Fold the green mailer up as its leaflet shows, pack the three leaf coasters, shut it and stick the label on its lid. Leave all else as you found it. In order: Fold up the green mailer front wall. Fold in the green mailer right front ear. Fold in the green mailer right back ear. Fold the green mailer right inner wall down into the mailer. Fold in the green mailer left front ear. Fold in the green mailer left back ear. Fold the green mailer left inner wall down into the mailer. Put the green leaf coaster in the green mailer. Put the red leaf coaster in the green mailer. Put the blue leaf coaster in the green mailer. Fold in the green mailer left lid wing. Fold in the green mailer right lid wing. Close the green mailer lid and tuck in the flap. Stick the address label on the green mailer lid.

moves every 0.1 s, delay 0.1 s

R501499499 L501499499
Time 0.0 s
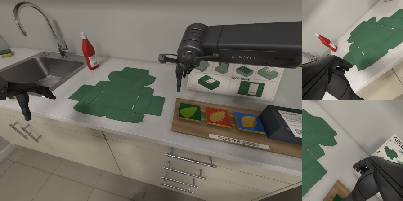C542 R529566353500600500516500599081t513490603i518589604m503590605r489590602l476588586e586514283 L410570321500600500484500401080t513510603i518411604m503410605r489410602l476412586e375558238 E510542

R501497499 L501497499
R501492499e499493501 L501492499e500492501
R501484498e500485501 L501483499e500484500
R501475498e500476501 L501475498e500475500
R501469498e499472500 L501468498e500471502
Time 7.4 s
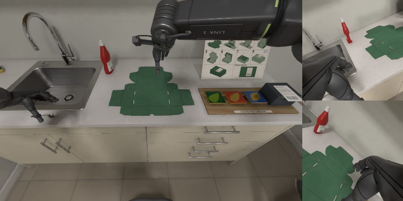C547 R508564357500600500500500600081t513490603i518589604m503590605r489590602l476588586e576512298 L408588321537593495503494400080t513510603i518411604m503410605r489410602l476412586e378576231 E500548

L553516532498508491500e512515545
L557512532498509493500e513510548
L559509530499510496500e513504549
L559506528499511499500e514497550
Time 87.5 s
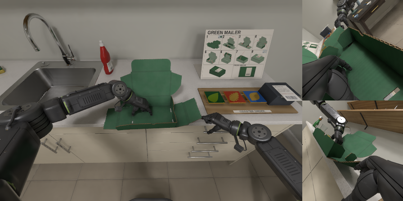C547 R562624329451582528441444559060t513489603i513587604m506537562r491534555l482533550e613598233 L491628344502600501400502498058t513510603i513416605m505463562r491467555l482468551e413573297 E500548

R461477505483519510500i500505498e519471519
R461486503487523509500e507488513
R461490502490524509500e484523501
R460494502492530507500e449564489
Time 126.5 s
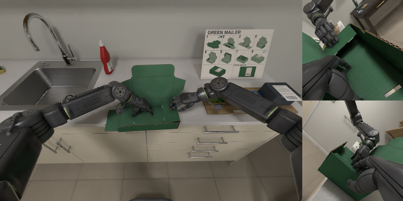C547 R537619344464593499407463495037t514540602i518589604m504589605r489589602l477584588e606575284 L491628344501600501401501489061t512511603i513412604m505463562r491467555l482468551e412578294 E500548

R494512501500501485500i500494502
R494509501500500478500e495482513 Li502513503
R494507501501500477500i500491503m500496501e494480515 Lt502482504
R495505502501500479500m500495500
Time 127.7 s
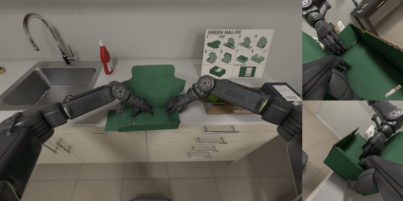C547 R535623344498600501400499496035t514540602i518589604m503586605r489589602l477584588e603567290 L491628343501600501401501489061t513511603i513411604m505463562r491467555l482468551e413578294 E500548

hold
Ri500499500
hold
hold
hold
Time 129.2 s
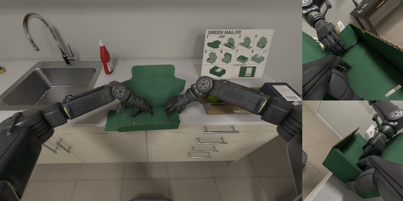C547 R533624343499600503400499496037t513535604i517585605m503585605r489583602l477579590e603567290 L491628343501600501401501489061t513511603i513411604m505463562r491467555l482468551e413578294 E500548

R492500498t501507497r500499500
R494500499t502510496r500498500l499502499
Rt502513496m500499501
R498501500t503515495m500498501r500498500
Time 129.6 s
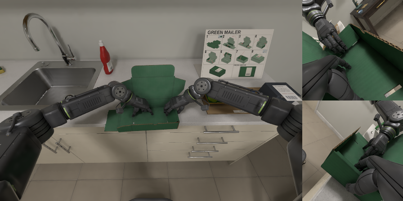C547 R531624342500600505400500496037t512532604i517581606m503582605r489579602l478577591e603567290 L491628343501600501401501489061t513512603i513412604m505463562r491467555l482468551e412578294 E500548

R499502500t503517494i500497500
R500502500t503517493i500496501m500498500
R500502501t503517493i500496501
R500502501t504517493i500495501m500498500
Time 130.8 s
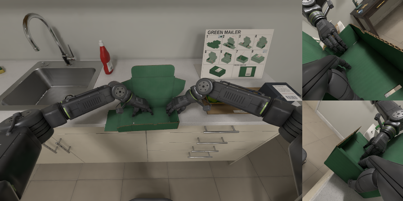C547 R534624343500600505400500496023t513542602i517576606m504578606r489576602l477577591e604568289 L491628343501600501401501489061t513512603i513412604m505463562r491467555l482468551e412578294 E500548

Rt504518491i500490500
Rt505519490i500489500m500496500r500497500
Rt505520489i500488500m500496499r500496500
Rt505521488i500487500m500495499l500499500
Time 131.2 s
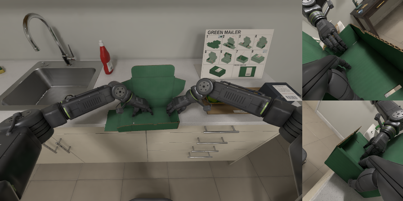C547 R534624343500600505400500496021t512543602i517576606m503577606r489576602l477577591e604568289 L491628343501600501401501489061t513512603i513412604m505463562r491467555l482468551e412578294 E500548

Rt505523487
Rt505524486i500486499
Rt506524485i500485499m500495499 Lt501481504
Rt506525484
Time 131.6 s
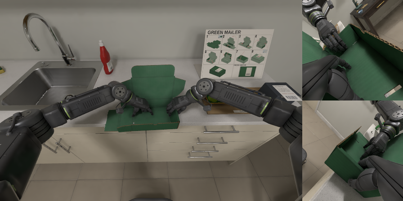C547 R534624343500600505400500496019t512543602i517575606m503576605r489574602l477576591e604568289 L491628343501600501401501489061t513512603i513412604m505463562r491467555l482468551e412578294 E500548

Rt506526484m500495500
Rt506526483i499485499r500499500
Rt506526482i499485499m500495500 Li500513503
Rt506527482i499484499
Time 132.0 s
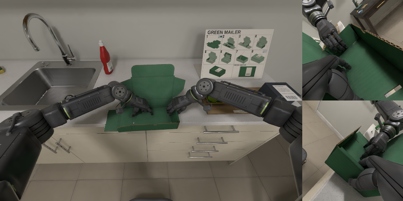C547 R534624343500600505400500496017t513544602i517573606m503574605r489574602l477576591e604568289 L491628343501600501401501489061t513512603i513412604m505463562r491467555l482468551e412578294 E500548

Ri500485499
Rt507526482r500501500
Rt507525483 Lt501480504
Li501512503
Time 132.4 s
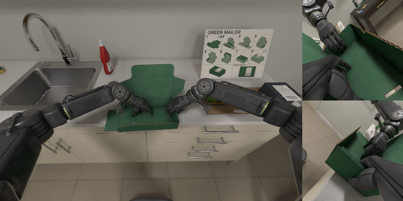C547 R534624343500600505400500496014t513545601i517571606m503572605r489574602l477576591e604568289 L491628343501600501401502489061t512512603i512412604m505463562r491467555l482468551e412578294 E500548

Rr500499500
Rr500498500
hold
Rr500501500 Lt501479504
hold
Rt506524484 Lt501480504i501512503
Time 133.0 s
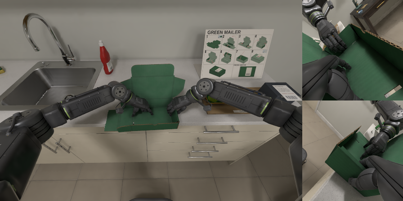C547 R534624343500600505400500496013t513545602i517571606m503572605r489573602l477576591e604568289 L491628343501600501401501489061t512512603i513412604m505463562r491467555l482468551e412578294 E500548

Lt502481504
Rr500499500
Rt507528483i499484497m500494499r500494500l500496501
Rt507528484 Lt501482504i501512503
Rr500494500
Rt507528482i500487498m500498500r501500500 Lt501483504
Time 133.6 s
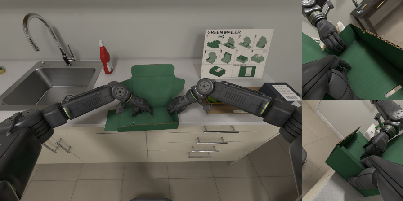C547 R534624343500600505400500496006t513547602i516564605m503567604r489569602l477573592e604568289 L491628343501600501401501489061t512512603i513413604m505463562r491467555l482468551e412578294 E500548

Rt506530479i501489499m500499500r500503500
hold
Rr500501500 Lt502483504
Rr500497500
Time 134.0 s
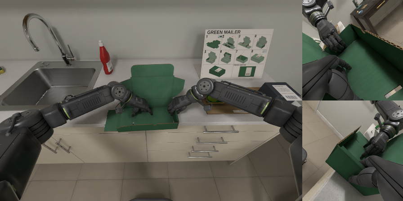C547 R534624343500600505400500496005t513548602i517564605m503566604r490570602l477573592e603568289 L491628343502600501401502489062t512512603i513413604m505463562r491467555l482468551e411578294 E500548

Rr500496500
Rt505527481i500490498r500498500 Lt502484504
Rt502513493i500495499r500501500 Li502512503
Rt500499500i500501500m500501500r500503500
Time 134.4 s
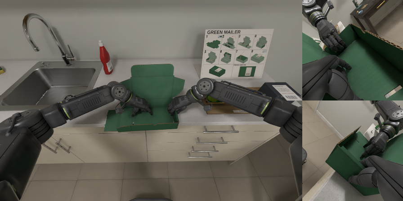C547 R534624343500600505400500496005t513548602i517564605m503566604r490567602l477573592e603568289 L490628343502600501401502489062t512512603i513413604m505463562r491467555l482468551e411578294 E500548

Rr500504500l500501500
Rt501500499i500503500m500503500r500504500l501500500
Rt501502499i500503500m500503500r500503500l500503500
Rt501501498i500505500m500504500r500504500l500504499 Lt501485503
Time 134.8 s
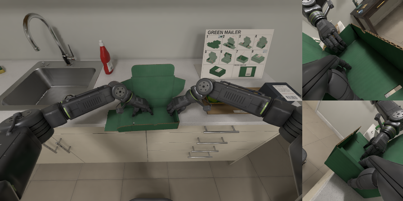C547 R534624342500600505400500496013t512541604i517565605m503568604r489572602l478573592e604568289 L491628343501600501401501489061t513512603i513412604m505463562r491467555l482468551e412578294 E500548

Rt501489499i500505500m500506501r500505500l500504499
Rt501479499i500502500m500504501r500503500l500503499
Rt501475499i500499500m500501501r500499500l499500500 Lt501486503
Rt500486501i500496500m500497500r500497500l500498501 Lt501487503
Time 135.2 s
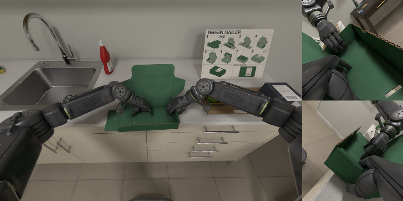C547 R533625342500600505400500496036t513523603i517569605m503573605r489576602l477578591e604568289 L491628343501600501401501489061t513512603i513412604m505463562r491467555l482468551e413578294 E500548

Rt499495501i500495500m500496500r500496500l500497501
Ri500495500m500496500r500496500l500496501
Rt500501501i500496500m500496500r500495500l500496500
Ri500496500m500496500r500495500l499498500
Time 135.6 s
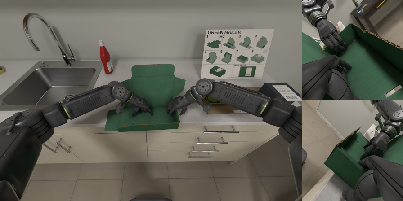C547 R534625342500600505400500496035t513518604i517564605m503568605r490571602l477573592e604568289 L491628343501600501401501489061t513512603i513412604m505463562r491467555l482468551e412578294 E500548

Ri500496500m500495500r500495500l500497500 Lt501488503
Rm500495500r500496500l500496500
Rm500495500r500496500l500496500 Li501512503
Rm500496500r500496500l500496500
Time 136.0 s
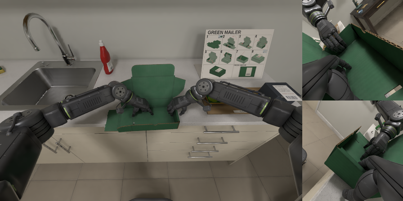C547 R534625342500600505400500496031t513518605i517560605m504563605r490566602l477569592e604568289 L491628343501600501401501489062t513512602i513413604m505463562r491467555l482468551e412578294 E500548

Rr500495500l500495500
Rl500495500
R498500501l500496500
R495499501
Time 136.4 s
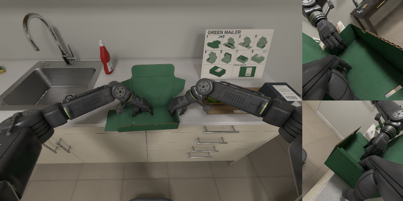C547 R533625342500600505400500496029t513519605i517560606m504560605r490561602l477563592e604568289 L491628343501600501401501489062t513512602i513413604m505463562r491467555l482468551e412578294 E500548

R492499500
R491498500
R492495499 Lt501488503
R496489499
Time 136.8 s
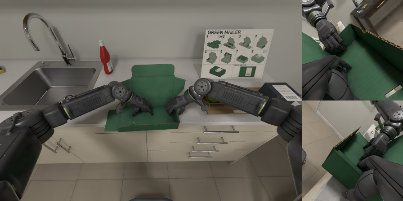C547 R531624342500600505400500496029t513519605i517560605m504560605r490560602l477562592e603568290 L491628343501600501401501489062t513512602i513413604m505463562r491467555l482468551e412578294 E500548

R498481497
R500472496e506486499
R503467495e509482497 L498508499
R509466495 L500500499
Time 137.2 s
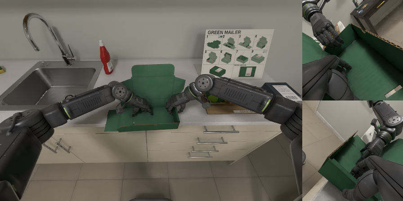C547 R531615341500600505400500496029t513519605i517560605m504560605r490560602l477562592e605564290 L491628343501600501401501489062t513512602i513413604m505463562r491467555l482468551e412578294 E500548

R513476497 L501491499t501489502
R515488498 L501481498
R511501498 L499468490500498500500i500506501
R507510498 L495456479500495500500t499505499i499493498
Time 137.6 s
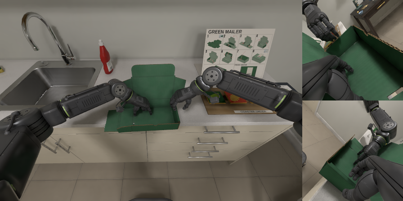C547 R536610339500600505400500496029t513519605i517560605m504560605r490560602l477562592e608560285 L492623341501600500401501489045t514502604i514424607m505463562r491467555l482468551e411575293 E500548

R502515498 L486454466500489501500t499508499i499488497
R501517498 L474460459500484501500t499508499i499489497
R501518498 L461473461500484500500
R502517499 L451486468500488498500i500498499e451484457
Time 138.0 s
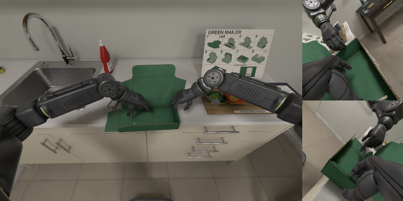C547 R536612340499600506400499496027t513519605i517558604m503558604r490560602l477562592e609562286 L487610332500600502403501476059t512510603i513413604m505463562r491467555l482468551e403570290 E500548

Ri501502501 L445496474499493497500
Ri501503502m500504503 L443502476499496497500
Ri501504502 L450503468499494497500
Rm500505504 L460503456499490498500
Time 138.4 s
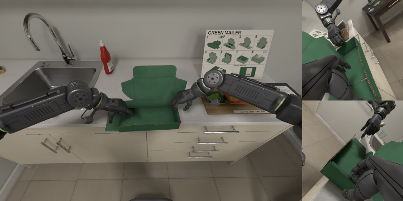C547 R536612340498600506400498496026t513519605i517557604m503557603r490560602l477562592e609563287 L469608323504600503406504468061t512511603i513411604m505463562r491467555l482468551e387565275 E500548

Ri501506503m500506504 L476501460499491499500
Rm500507504 L489500474498494500500
Ri501507503
Rm500507504 L500501499
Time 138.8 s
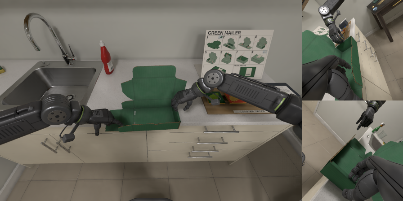C547 R536612341498600506400498496026t513519605i517557605m503557604r490560602l477562592e609563287 L460608311505600503409506459061t512511603i513411604m505463562r491467555l482468551e378560258 E500548

Ri502507502m500508504
Ri502507501
Ri501508501
Ri501508501m500508504
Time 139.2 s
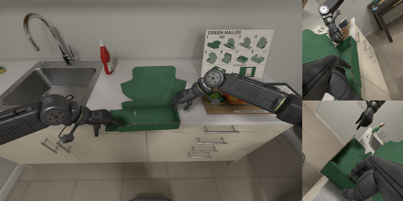C547 R536612341498600506400498496027t513519605i518558605m504558605r490560602l477562592e609562287 L460609311505600502409505459061t512511603i513411604m505463562r491467555l482468551e378560258 E500548

hold
Rm499509504
Ri501508501
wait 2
Ri502508501m499509504
hold
L501501503
Rm499509505 L500501503
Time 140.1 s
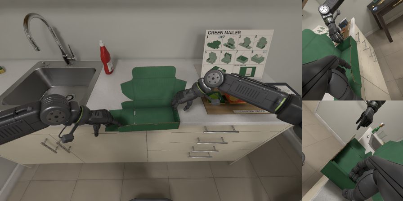C547 R536612341497600506400498496028t513519605i518560605m503560604r490560602l477562592e609563287 L460609311505600502409505459061t512511603i513411604m505463562r491467555l482468551e378560258 E500548

hold
Ri501508501m499509505
hold
Rm499510505
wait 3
Rm500510506
hold
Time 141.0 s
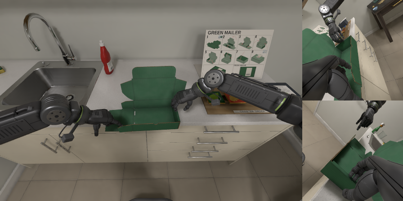C547 R536612341497600506400498496029t513519605i518560605m503560604r490560602l477562592e609563287 L460609311505600502409505459061t512511603i513411604m505463562r491467555l482468551e378560258 E500548

hold
Ri500498500
Ri499494499m499513506
Ri499493499m499514506 L502500502
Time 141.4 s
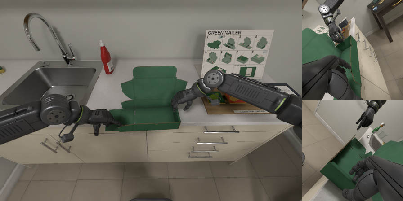C547 R536612341498600507400498496031t513519605i519567606m503557604r490560602l477562592e609563287 L460609311505600502409505459061t512511603i513411604m505463562r491467555l482468551e378560258 E500548

hold
Rm500515506
Rm500515506
hold
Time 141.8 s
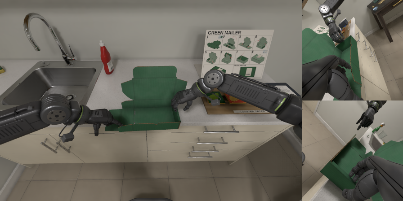C547 R536612341498600507400498496028t513519605i518560605m503557604r490560602l477562592e609563287 L460609311505600502409505459061t512511603i513411604m505463562r491467555l482468551e378560258 E500548

Rm500515506
Ri500499500m500516506
hold
hold
Ri500498500
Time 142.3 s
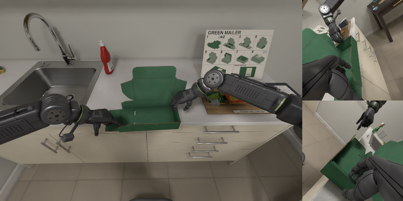C547 R536612341498600507400498496028t513519605i518561606m504558604r490560602l477562592e609563287 L460609311505600502409505459061t512511603i513411604m505463562r491467555l482468551e378560258 E500548

hold
hold
hold
Ri500497500m499516506
hold
hold
Ri500497499
hold
hold
hold
hold
hold
hold
Rm500517506
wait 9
Ri499497500
hold
hold
hold
hold
Ri500497499
hold
hold
Ri501497500
hold
hold
Rm499517506
hold
Ri500498500
hold
hold
hold
Ri500498499
hold
hold
hold
Ri500498500
hold
hold
hold
hold
hold
hold
hold
hold
Ri500499500
hold
hold
hold
hold
Rm500516506
Ri500499501
hold
hold
